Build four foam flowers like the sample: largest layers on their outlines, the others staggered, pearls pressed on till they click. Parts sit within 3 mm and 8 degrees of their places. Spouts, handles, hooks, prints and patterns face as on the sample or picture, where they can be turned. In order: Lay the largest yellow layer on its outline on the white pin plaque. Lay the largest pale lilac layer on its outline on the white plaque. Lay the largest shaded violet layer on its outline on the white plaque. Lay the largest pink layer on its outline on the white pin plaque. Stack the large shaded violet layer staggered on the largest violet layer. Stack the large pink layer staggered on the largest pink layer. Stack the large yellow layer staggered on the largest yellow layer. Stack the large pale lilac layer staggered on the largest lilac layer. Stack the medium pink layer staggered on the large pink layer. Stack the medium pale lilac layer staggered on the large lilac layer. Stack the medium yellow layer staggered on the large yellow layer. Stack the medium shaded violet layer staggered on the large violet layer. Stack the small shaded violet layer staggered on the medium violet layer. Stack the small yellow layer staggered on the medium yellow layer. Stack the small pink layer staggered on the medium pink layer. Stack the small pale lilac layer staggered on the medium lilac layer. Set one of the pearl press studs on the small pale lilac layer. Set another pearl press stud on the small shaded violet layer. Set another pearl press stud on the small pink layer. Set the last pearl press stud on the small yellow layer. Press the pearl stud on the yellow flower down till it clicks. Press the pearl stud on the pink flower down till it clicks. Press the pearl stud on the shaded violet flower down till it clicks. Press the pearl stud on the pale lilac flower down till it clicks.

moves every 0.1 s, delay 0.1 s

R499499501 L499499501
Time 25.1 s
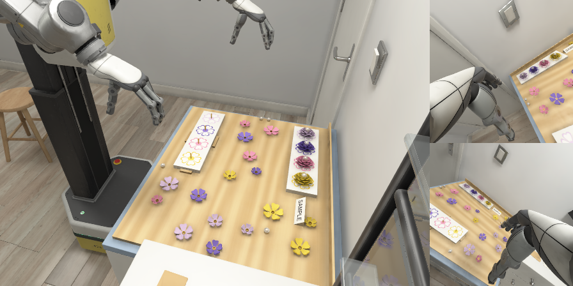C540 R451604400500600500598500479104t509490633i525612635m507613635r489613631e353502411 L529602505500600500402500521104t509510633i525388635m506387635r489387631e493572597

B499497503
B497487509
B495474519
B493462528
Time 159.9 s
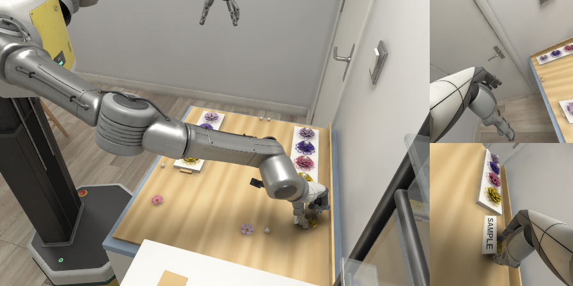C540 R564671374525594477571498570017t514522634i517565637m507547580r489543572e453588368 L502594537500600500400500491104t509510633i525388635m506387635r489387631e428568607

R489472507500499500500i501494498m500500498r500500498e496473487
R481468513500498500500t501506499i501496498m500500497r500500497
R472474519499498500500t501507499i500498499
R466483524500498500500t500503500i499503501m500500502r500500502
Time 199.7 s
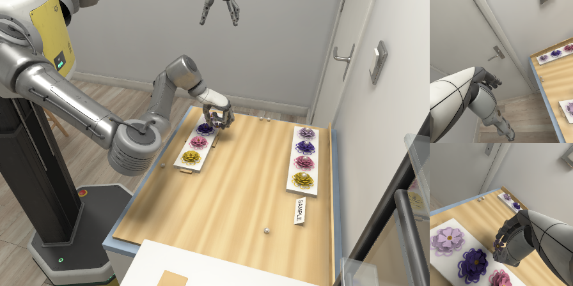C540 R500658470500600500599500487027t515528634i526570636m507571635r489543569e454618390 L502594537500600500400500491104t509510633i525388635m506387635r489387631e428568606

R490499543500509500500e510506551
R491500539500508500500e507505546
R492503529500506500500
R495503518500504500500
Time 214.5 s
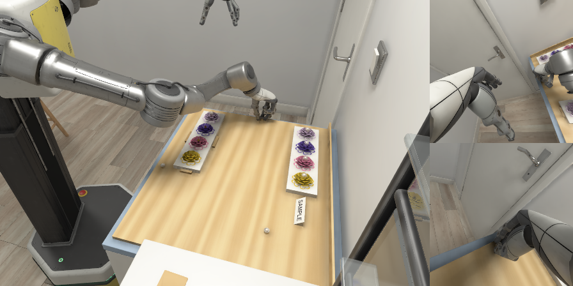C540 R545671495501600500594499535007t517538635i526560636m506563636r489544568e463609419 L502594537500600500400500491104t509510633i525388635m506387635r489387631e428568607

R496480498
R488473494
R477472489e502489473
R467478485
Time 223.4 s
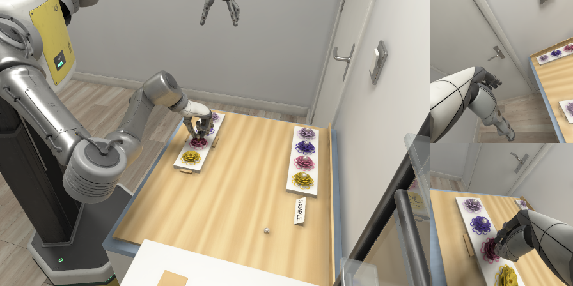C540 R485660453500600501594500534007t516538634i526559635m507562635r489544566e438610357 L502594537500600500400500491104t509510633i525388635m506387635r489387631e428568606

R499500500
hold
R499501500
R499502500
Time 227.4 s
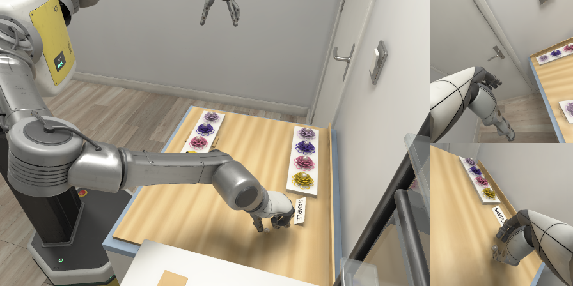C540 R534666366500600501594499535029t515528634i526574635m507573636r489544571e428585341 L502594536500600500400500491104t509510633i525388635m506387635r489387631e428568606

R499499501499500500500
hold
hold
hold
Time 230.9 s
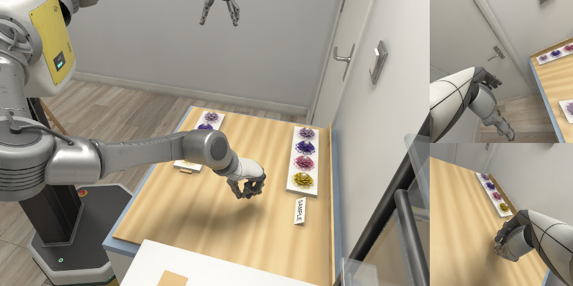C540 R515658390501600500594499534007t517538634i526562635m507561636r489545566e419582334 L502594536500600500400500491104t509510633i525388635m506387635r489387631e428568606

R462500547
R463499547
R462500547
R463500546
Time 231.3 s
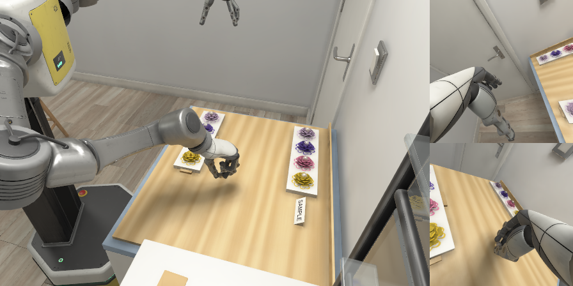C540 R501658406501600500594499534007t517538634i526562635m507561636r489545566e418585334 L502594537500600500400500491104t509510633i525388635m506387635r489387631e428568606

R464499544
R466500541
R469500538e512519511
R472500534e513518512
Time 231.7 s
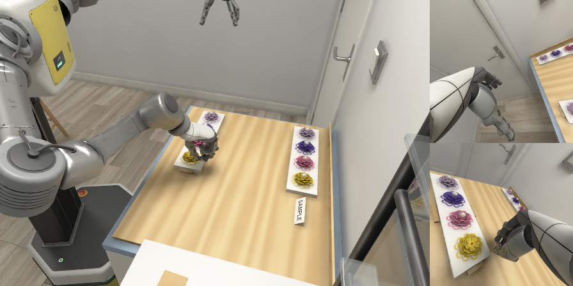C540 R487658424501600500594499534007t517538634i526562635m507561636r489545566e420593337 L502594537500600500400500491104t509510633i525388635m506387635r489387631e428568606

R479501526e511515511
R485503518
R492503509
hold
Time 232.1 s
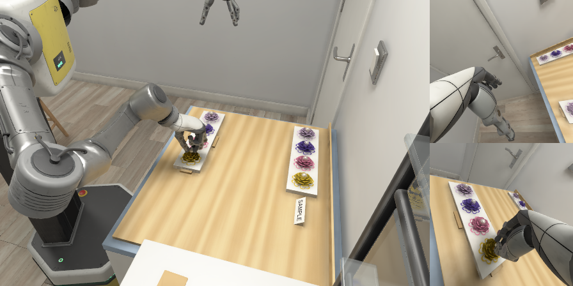C540 R480659433501600500594499534007t517538634i526562635m507561636r489545566e424600341 L502594537500600500400500491104t509510633i525388635m506387635r489387631e428568606

hold
hold
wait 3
R500500499
hold
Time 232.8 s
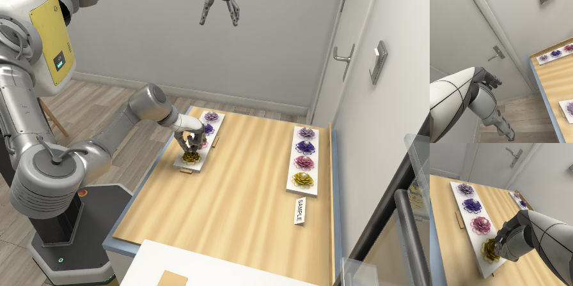C540 R479660434500600500594500535007t517538634i526562635m507561636r489545566e424601341 L502594537500600500400500491104t509510633i525388635m506387635r489387631e428568606

R499500500
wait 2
R499500500
R499502500
R498504500
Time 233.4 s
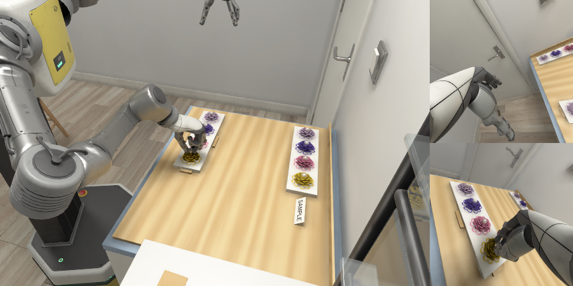C540 R480660433500600500594500535007t517538634i526562635m507561636r489545566e424601341 L502594537500600500400500491104t509510633i525388635m506387635r489387631e428568606

R498504500t500503500i500499500
R499503500t500501500m500499500
Rt500500499i500501500m500501500
hold
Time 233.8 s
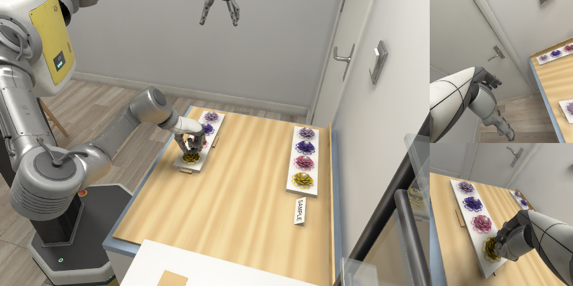C540 R479662433500600500594500535009t516537634i526562636m507562636r489545566e423602341 L502594537500600500400500491104t509510633i525388635m506387635r489387631e428568606

Rt500499500i500501500m500501500
Ri500502500m500501500
Rt500497500i500503500m500503500
Rt500498500
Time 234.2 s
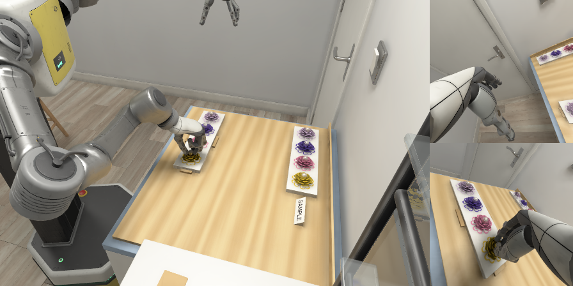C540 R479662433500600500594500535011t516536634i526564636m507563636r489545566e423602341 L502594537500600500400500491104t509510633i525388635m506387635r489387631e428568606

Rt500499500m500503500r500499502
R499498500r500499503
R499493500r500499504
R499487500i499500500
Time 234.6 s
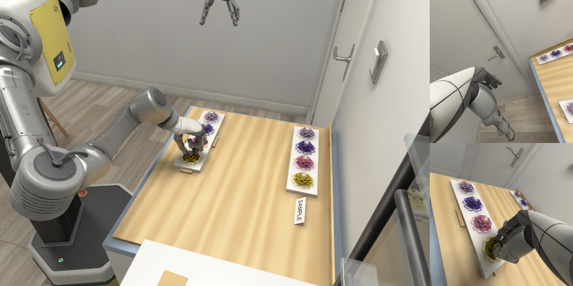C540 R479661433500600500594500535016t516535634i526566636m507567636r489544569e423602341 L502594537500600500400500491104t509510633i525388635m506387635r489387631e428568606

R499484500
R499486500r500500501
R499491500
R499496500
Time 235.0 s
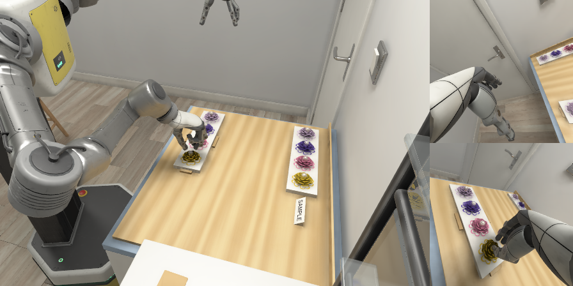C540 R479656433500600500594500535016t516535634i525566636m507567636r489543571e424598341 L502594537500600500400500491104t509510633i525388635m506387635r489387631e428568606

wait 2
Ri500501500
Rt501508499i502514502m500505502r500500501
Rt505528495i504544498m500529506r500499517
Rt510553480i503565486m500563498r496527551
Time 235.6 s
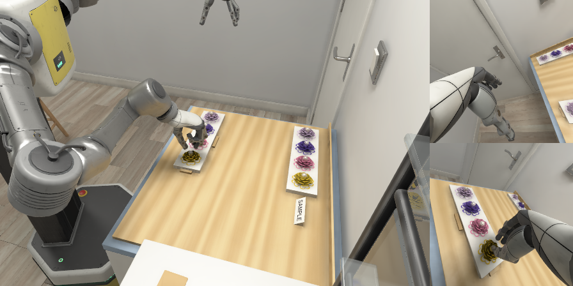C540 R479656433500600500594500535018t517540634i527576637m507571638r489543573e424598341 L502594537500600500400500491104t509510633i525388635m506387635r489387631e428568606

Rt512557470i501564472m498578481r493583550
Rt509540473i499538477m497563470r493604516
Rt504518485i499517486r496581479
Rt501504496i500507493m499508493r500526486
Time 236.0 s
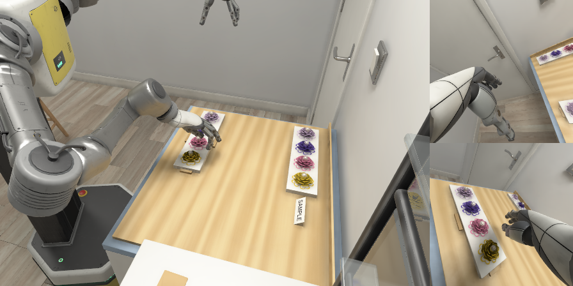C540 R479656433500600500594500535037t529600605i528648612m505658618r482636622e424598341 L502594537500600500400500491104t509510633i525388635m506387635r489387631e428568606

Ri497493507m500491508r500505496
Rt498488501i490460526m499451523r501473516
Rt496470495i491424529m500405504r504427513
Rt493450484i495417514m502404461r507402475
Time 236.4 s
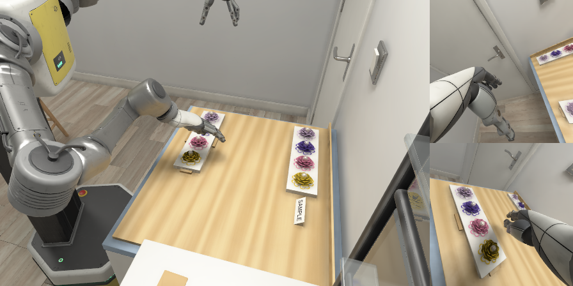C540 R479656433500600500594500535013t529597604i521625629m504626634r482632624e424598341 L502594537500600500400500491104t509510633i525388635m506387635r489387631e428568606

Rt495460483i499447501m503443445r506428447
Ri501470496r503473452
Rt500494494
Rt500498497i500495499m500500497r500500493
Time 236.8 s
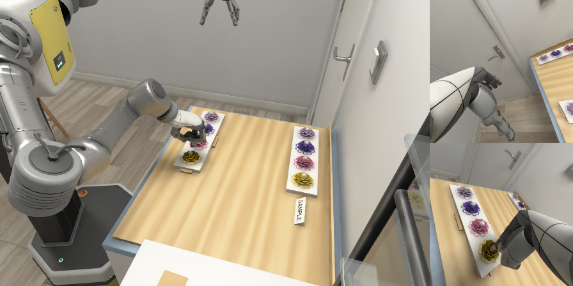C540 R479656433500600500594500535000t523549589i518555636m507547582r489543576e424598341 L502594537500600500400500491104t509510633i525388635m506387635r489387631e428568606

R499500500501499499500
R499500499504497495500
R498501497508494491500r500500499
R497503496510491488500
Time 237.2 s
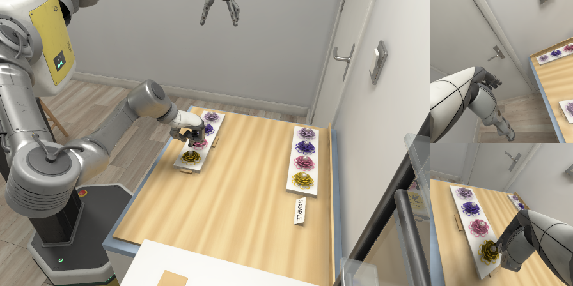C540 R480656433504600504593495537000t523548587i519552634m507547580r489543572e419599338 L502594537500600500400500491104t509510633i525388635m506387635r489387631e428568606

R497504496511490488500
R497505497511491488500
R497505498511492488500
R497506499507494492500
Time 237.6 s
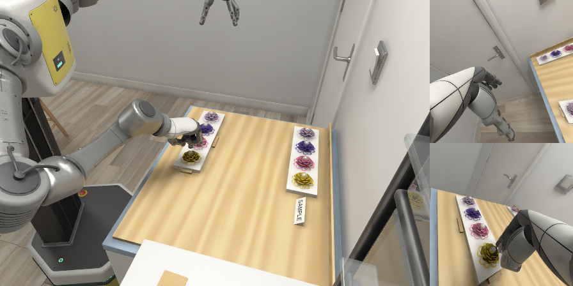C540 R480657432517597518586476546000t523548587i519552634m507547580r489543571e409602334 L502594536500600500400500491104t509510633i525388635m506387635r489387631e428568606

R498507500
R500506500501499499500
R500506501e501504502
R499506501
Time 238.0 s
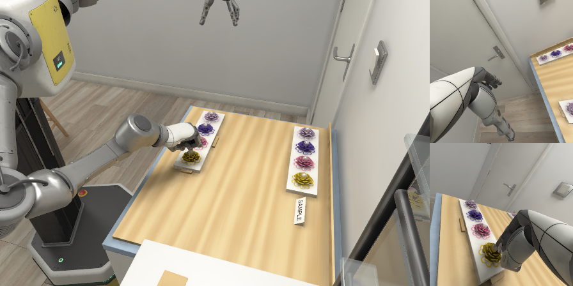C540 R480660432523594525581467549000t523548587i519552634m507547580r489543571e403607333 L502594537500600500400500491104t509510633i525388635m506387635r489387631e428568606

R498507500i500498500
R498510500
R499512500i500499500
hold
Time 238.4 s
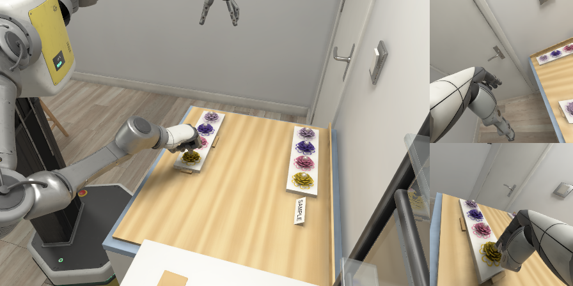C540 R479661432524594525581466549000t523548587i519551634m507547580r489543571e403608333 L501594537500600500400500491104t509510633i525388635m506387635r489387631e428568606

Ri500501500
R499511500
Ri500499500
R499509500i500502501
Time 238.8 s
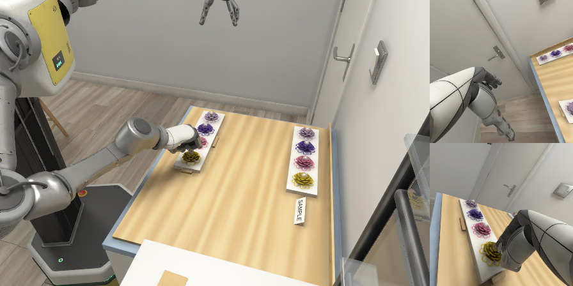C540 R479661432524594526580466549000t523548587i518552634m507547580r489543571e402608333 L502594537500600500400500491104t509510633i525388635m506387635r489387631e428569606

R499499500
R500488503i500499500
R504483516
R507483530
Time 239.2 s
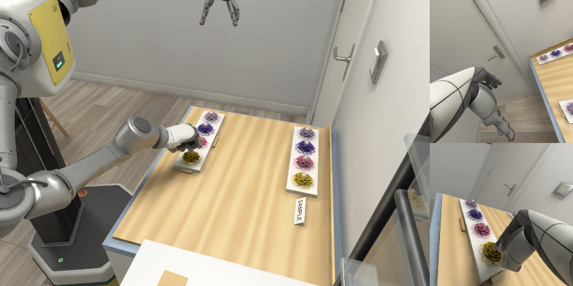C540 R480659433523594525581467548000t523548587i519552635m507547580r489543571e405606333 L502595536500600500400500491104t509510633i525388635m506387635r489387631e428569606

R509490540
R510498542e536522528
R507507532e525521524
R504512519e512518517
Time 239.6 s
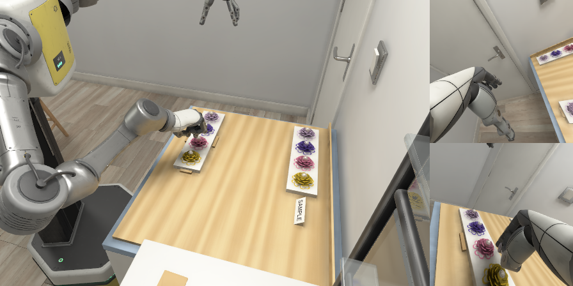C540 R484656449523594525581467548000t523548587i519551634m507547580r489543571e418614343 L502594537500600500400500491104t509510633i525388635m506387635r489387631e428569606

R501512507e502513509
R499510501e499509504
R498507500e498506502
R499507500e499505502
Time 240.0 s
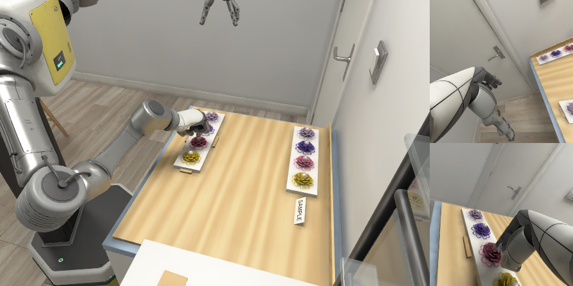C540 R485661452523594525581467549000t523548587i519552634m507547580r489543571e418618345 L502594537500600500400500491104t509510633i525388635m506387635r489387631e428568606

R500510500
R499512499
R499512499
hold
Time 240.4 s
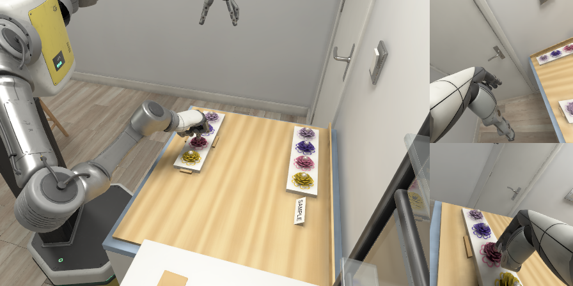C540 R485661452524594526581466549000t523548587i519552635m507547580r489543571e418619345 L501594537500600500400500491104t509510633i525388635m506387635r489387631e428569606

hold
hold
R500513498
R499516498
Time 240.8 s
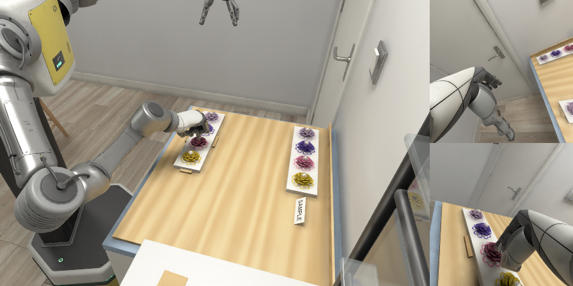C540 R485661452524594526581466549000t523548587i518552635m507547580r489543571e418619346 L502594537500600500400500491104t509510633i525388635m506387635r489387631e428569606

R499516498
hold
R500516498
hold
R500514498i500498499
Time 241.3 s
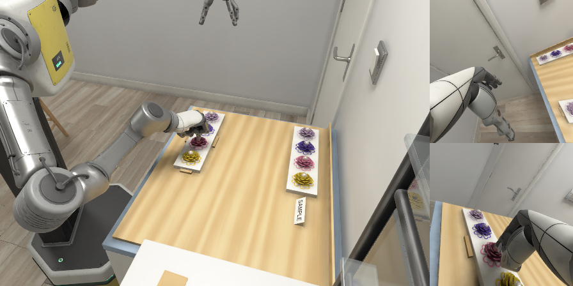C540 R485661452525593526580465549000t523548587i518552635m507547580r489543571e417619346 L501594537500600500400500491104t509510633i525388635m506387635r489387631e428569606

R500504498
R500492500i501497499
R503484512i501496499
R506480526i500498500
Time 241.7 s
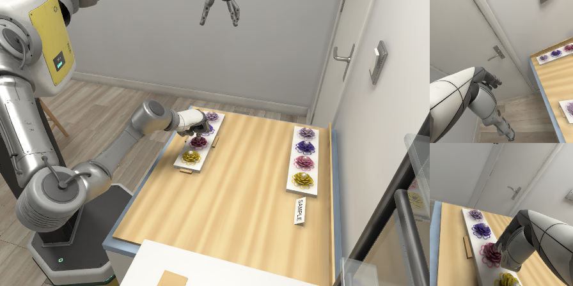C540 R485660452523594525581467548000t523548587i519550634m507547580r489543571e418618345 L502595537500600500400500491104t509510633i525388635m506387635r489387631e428569606

R508487539i499501501e533507531
R510496543e532512536
R509506533i500502501e521515531
R505513520i500501500e508515520
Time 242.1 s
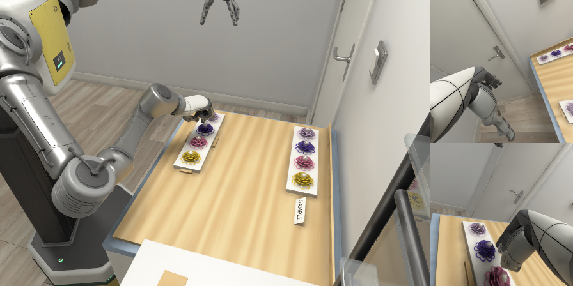C540 R490657469523594525581468549000t523548587i519551634m507547580r489543571e432622359 L502594537500600500400500491104t509510633i525388635m506387635r489387631e428568606

R501513508e501511510
R499509502
R498507499i500501501
R499507499i499505502
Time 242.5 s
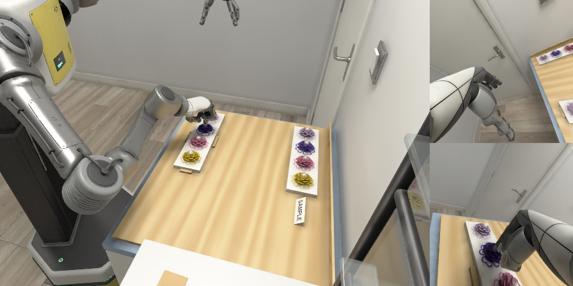C540 R490661471523594525581467549000t523548587i519552634m507547580r489543571e432625361 L502594537500600500400500491104t509510633i525388635m506387635r489387631e428568606

R499510499i499502501
R500512499i500499500
R500515499
R500517499
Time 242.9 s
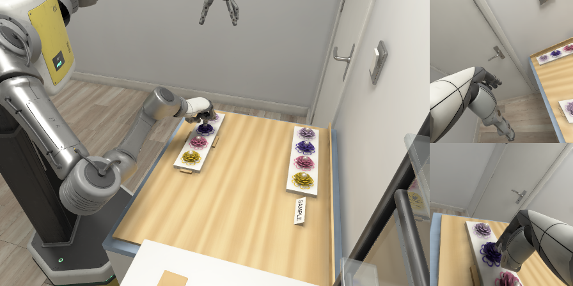C540 R490661471524594526580466548000t523548587i518553635m507547580r489543571e431626362 L501594537500600500400500491104t509510633i525388635m506387635r489387631e428569606

R500517499
Ri500498499
R500516498
hold
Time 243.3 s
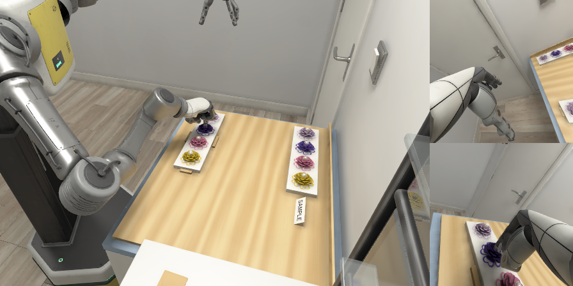C540 R490661471525593526580465548000t523548587i518553635m507547580r489543571e430627362 L501594537500600500400500491104t509510633i525388635m506387635r489387631e428569606

R500514498i500501500
R499503498
R500492500i499502501
R504484512i500496499
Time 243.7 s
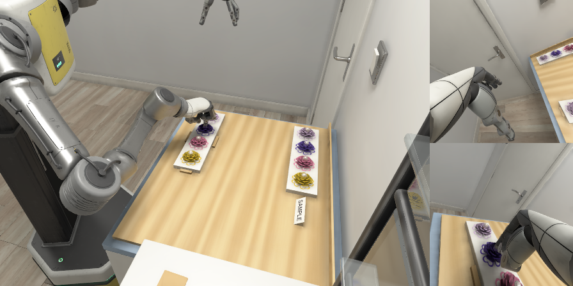C540 R490661471524594525581467548000t523548587i518554635m507547580r489543571e431627362 L502595537500600500400500491104t509510633i525388635m506387635r489387631e428569606

R507480526e525493523
R508486538i500498499e528499535
R510496542e524505540
R508507534i500500501e514510533
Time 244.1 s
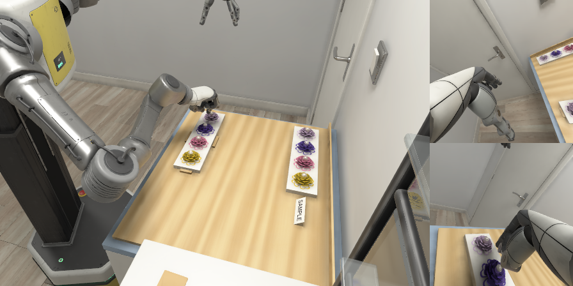C540 R494656485523594525581467549000t523548587i519551634m507547580r489543571e441626374 L502594537500600500400500491104t509510633i525388635m506387635r489387631e428568606

R505513520i500498500e504511521
R501512507i500500501e498509510
R499509501e497506503
R499507499
